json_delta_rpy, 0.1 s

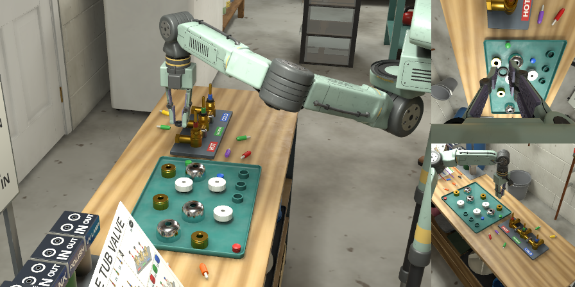R 756 85 167, 0 0 -100, -99 -16 0, 21. Camera 205 1430 869, 28 -84 -47, -95 -32 1

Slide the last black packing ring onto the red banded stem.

{"arm": {"position": {"x": 0.9, "y": -23.0, "z": -0.5}, "grip": 0.13}}
